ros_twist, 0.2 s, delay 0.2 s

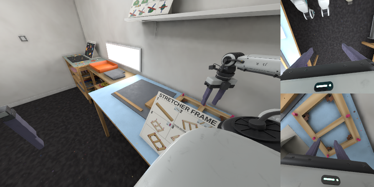R 145 -672 973, 0 0 -100, -69 -72 0, 59. L 426 113 1087, 0 0 -100, 0 100 0, 128. Base. Head -45 35. Camera 133 -62 1350, 58 -58 -57, -71 -71 0

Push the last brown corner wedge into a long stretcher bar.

right_twist: {linear: {x: 0.000, y: -0.003, z: -0.002}, angular: {x: 0.00, y: 0.02, z: -0.02}}
right_gripper: {position: 0.059}
left_twist: {linear: {x: 0.000, y: 0.000, z: 0.000}, angular: {x: 0.00, y: 0.00, z: 0.00}}
left_gripper: {position: 0.128}
cmd_vel: {linear: {x: 0.000, y: 0.000}, angular: {z: 0.00}}
head: {pan: 0.00, tilt: 0.00}
